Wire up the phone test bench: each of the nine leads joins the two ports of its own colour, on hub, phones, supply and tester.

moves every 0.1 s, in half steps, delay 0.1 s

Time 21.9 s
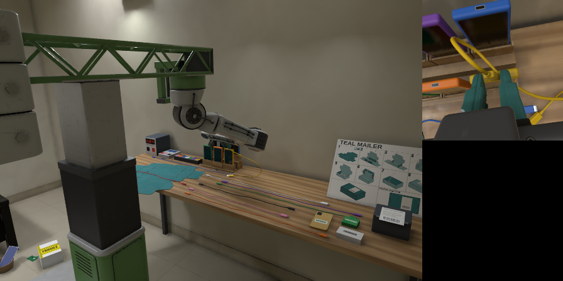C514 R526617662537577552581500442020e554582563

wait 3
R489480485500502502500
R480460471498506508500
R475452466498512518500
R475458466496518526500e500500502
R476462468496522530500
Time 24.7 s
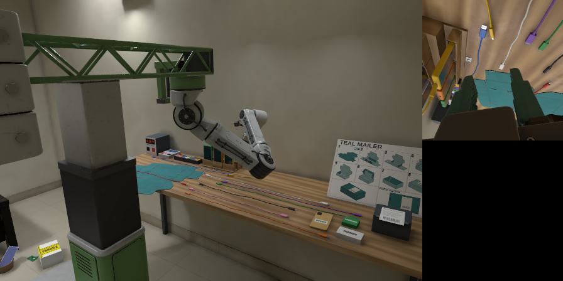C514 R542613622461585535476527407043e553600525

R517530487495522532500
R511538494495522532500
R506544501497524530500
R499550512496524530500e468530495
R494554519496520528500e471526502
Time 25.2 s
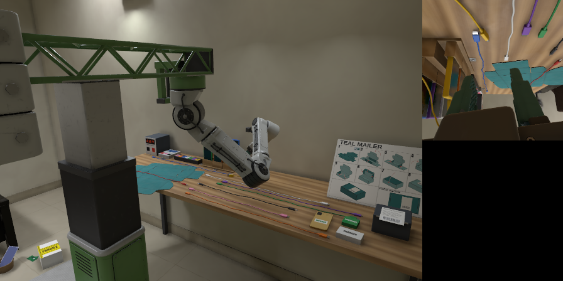C514 R546622619446573541451512414043e545608520

R491548521497516522500e476522507
R490536516499512514500
R494518507499506506500
hold
R500500500500500500500
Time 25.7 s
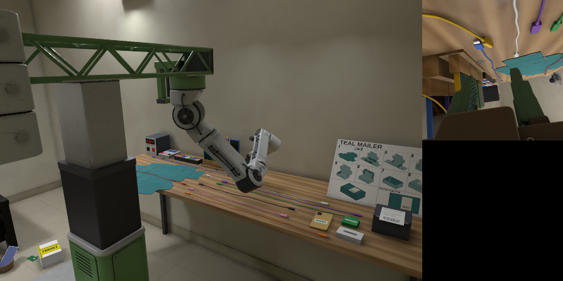C514 R544633623440564547439500421043e540614521

hold
R498500502500498500473
R491504514502490502500
R481512529503482507500
R471526539504474509500
R468536542506468510500
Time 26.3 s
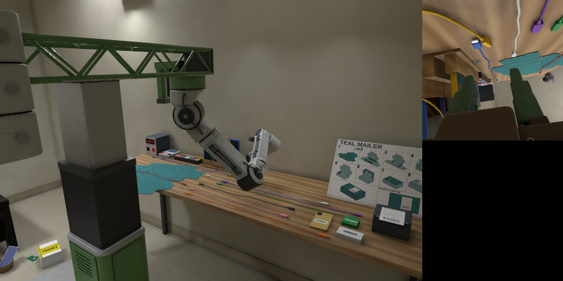C514 R542634626435562543444499417037e541612525

R469546540506466510500
R474548535506468510500
R480542526504474509500
R486530515503482505500
R494514507502492502500
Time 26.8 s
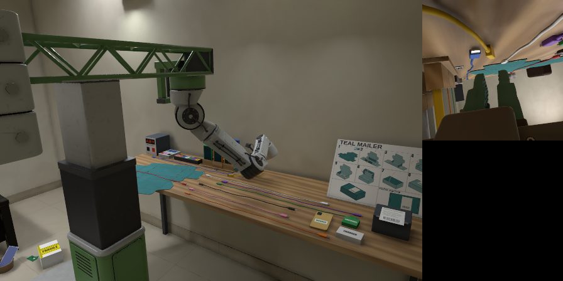C514 R534645635419554525470499405016e545606543

R498504502500498500500
R500500500
hold
R498502500500500500500
R490514500500496500500
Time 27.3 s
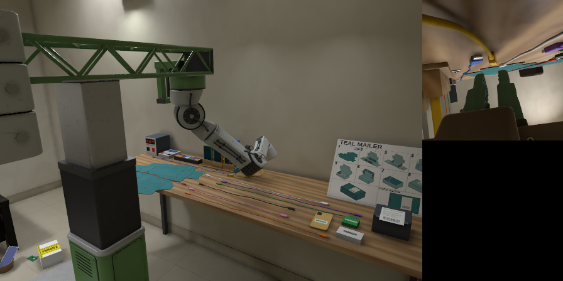C514 R534647636418553522474500403016e545605546

R479528502500494500500
R482534500500494500500
R490530500
R496516501
R498510500500500500485
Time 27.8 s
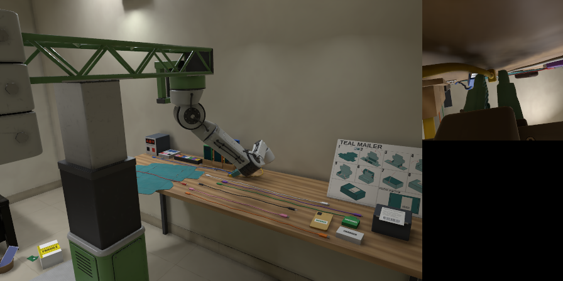C514 R530653636417552519478500403015e543606549

hold
hold
hold
hold
hold
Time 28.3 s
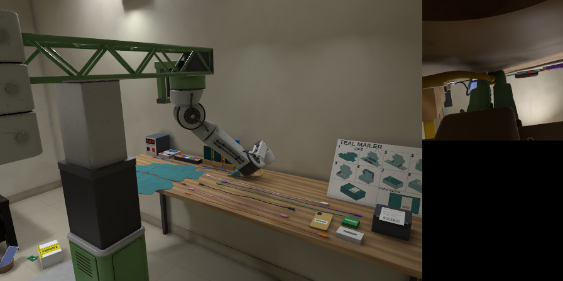C514 R531654636417552519478500403008e543606549

hold
hold
hold
R496476501e508496492
R496446501e516492483
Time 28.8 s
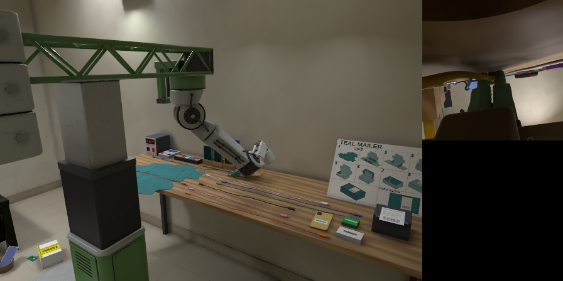C514 R530654636417552519478500403008e543606549

R500412500
R500396500
R500390500
R500396500
R498418498e523474497
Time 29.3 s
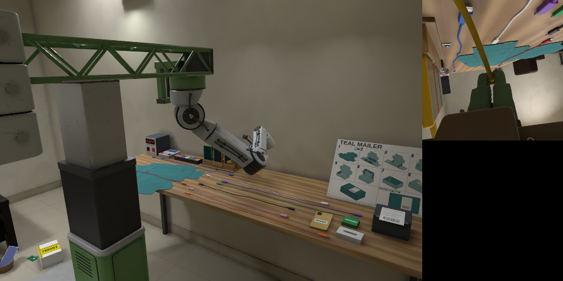C514 R530629637417553519477500403008e547602545

R500444500
R500472500
R500490500500500500500
hold
hold
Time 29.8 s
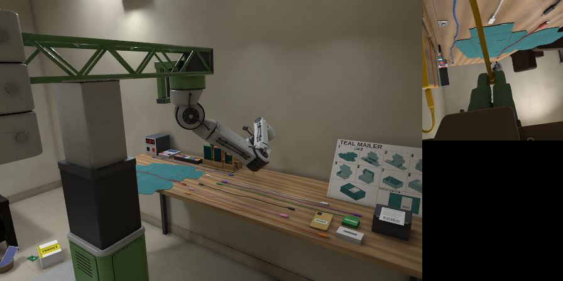C514 R530619636417553519478500403008e551598544

hold
hold
R498500502
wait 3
R500478500
R500452500
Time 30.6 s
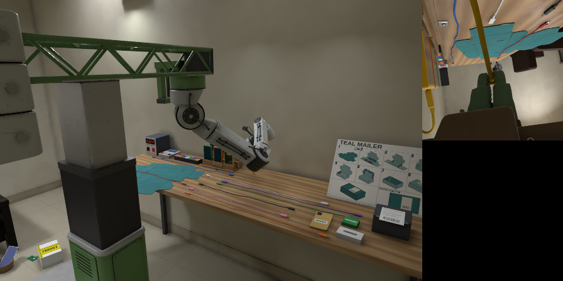C514 R530619637417553519478500403008e551598545

R500424498
R500410498
R500404500
R498412500
R498430500e521464507
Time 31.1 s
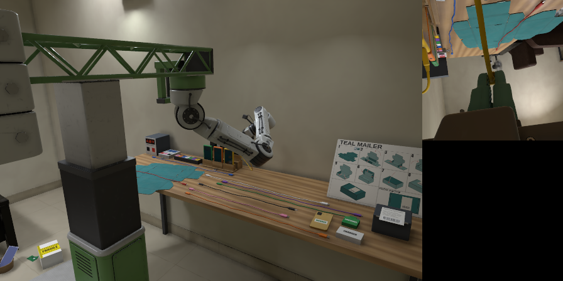C514 R530600637418553519477500403008e555591546

R500452500
R500476500
hold
R500498500
hold
hold
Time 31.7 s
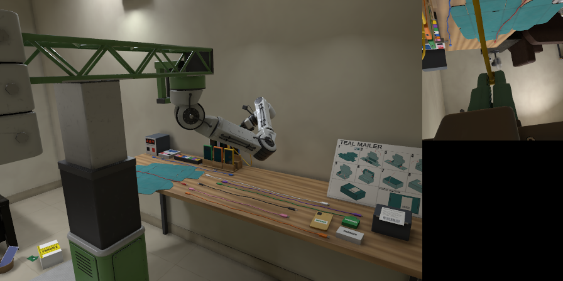C514 R530589637417553519478500403008e558586547

hold
B501502503
B503506512
B506512525
B508519538
B510526549
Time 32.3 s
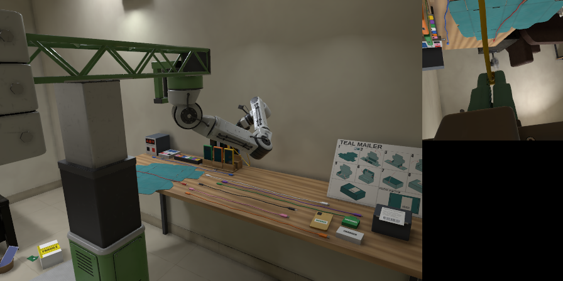C514 R521589643417553516481500402008e553586554

R498500500 B513531558
B514534566
B515536572
B515538574
B515539574
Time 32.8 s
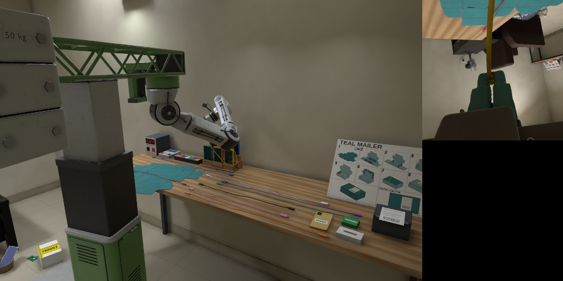C514 R465590673415553496504500400008e517586594

B515537572
B514534568
B513531560
B511526551
B508520540
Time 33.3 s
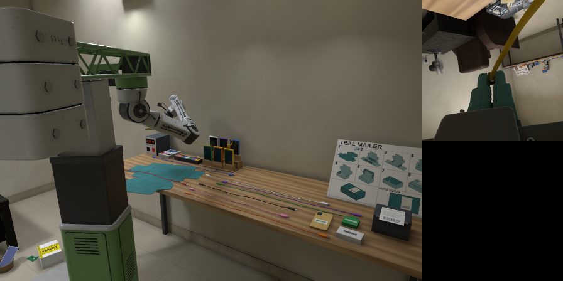C514 R395590691419553474530500405008e465586628

B506514528
B504507514
hold
hold
hold
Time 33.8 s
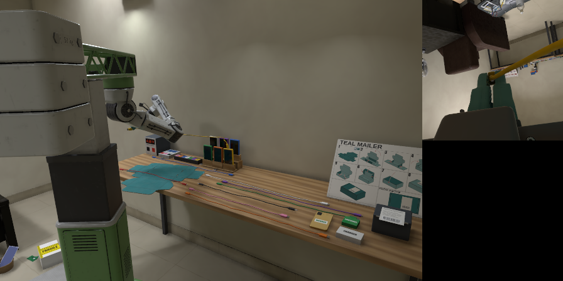C514 R371590693422553467538500408008e446586636

hold
hold
hold
hold
R505490497499502496500
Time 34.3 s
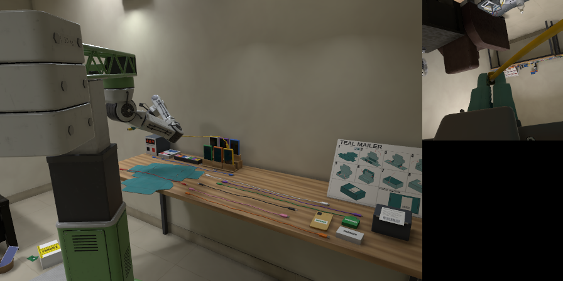C514 R371590693422553468538500408008e446586636

R511490494498506489500
R523524491498510481500
R531568488496514472500
R538592486495516468500
R540594486497516467500
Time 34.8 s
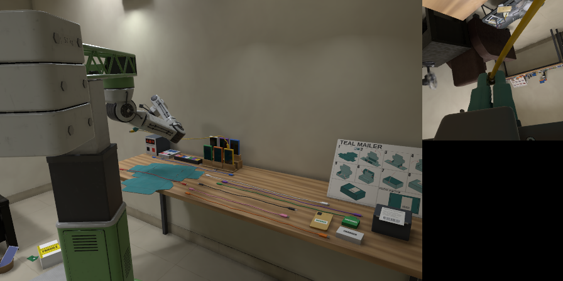C514 R375595691427562472531494405008e449587633

R544588487498516465500
R548580488496516464500e522506472
R556570490495516466500e536482477
R563560493495516466500e537474481
R570546497497516467500e530478484
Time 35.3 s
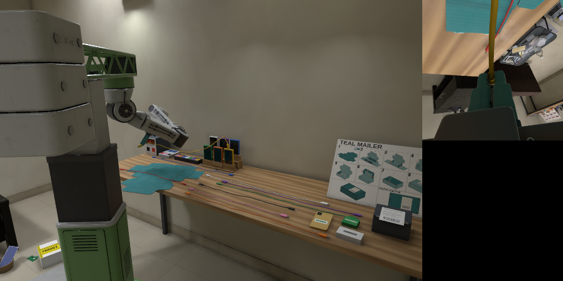C514 R387618688446581478513483402008e455590625

R574534498497516467500e525482487
R584520502496518464500e528466492
R591510504496518464500e537442498
R597498507495516466500e535438499
R601492508495516466500e533432501
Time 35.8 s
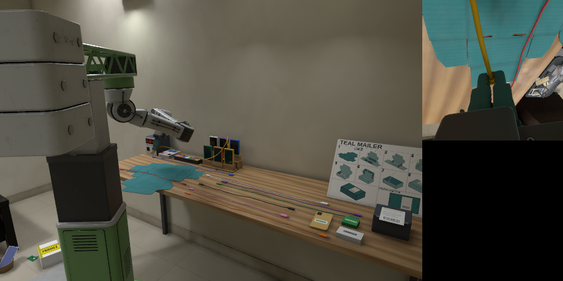C514 R408626688471594482492479403008e464581622

R601488508495516466500e530426503
R603486508497516467500e524434503
R605484509497516467500e516450501
R603484508495516466500e513436507
R602486512495516466500e505440515
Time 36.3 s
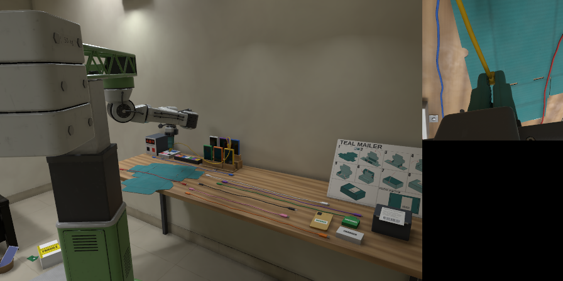C514 R436623691498598481471481406008e471564623

R600488518495516466500e496456518
R597494523495516466500e487474524
R596500531498516465500e478482534
R586516537497516467500e466500542
R574534537497516469500e457514548
